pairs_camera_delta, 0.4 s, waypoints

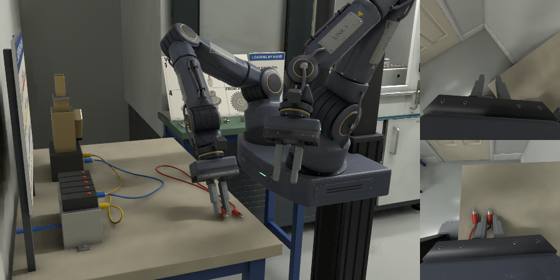R 29 166 1106, 19 96 -19, -91 11 -40, 12. L 154 74 935, -18 96 -21, -94 -11 32, 25. Base. Camera 1344, 1 -96 -28

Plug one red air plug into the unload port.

R: position x=-25 y=-63 z=+12 rotation rx=-0.3 ry=+10.3 rz=+3.3 grip=-12 | L: position x=+0 y=+0 z=-1 rotation rx=+0.0 ry=+0.1 rz=+0.1 | base forward=+0 left=+0 turn_left=+0.0
